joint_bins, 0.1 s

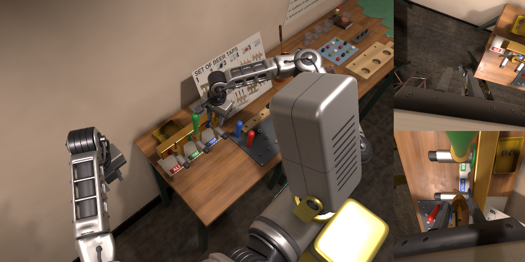R joints 108 31 -112 89 -74 78 133, 490 -142 187, 0 0 -100, 98 18 0, 42. L joints 128 51 -110 84 -68 103 -149, 460 314 353, 0 0 -100, 0 -100 0, 34. Torso joints 476. Base. Camera 60 348 1052, 42 -38 -82, -70 -72 -3

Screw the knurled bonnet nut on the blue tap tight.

125 130 132 129 125 130 86 97 128 128 128 128 128 128 128 78 128 128 128 128
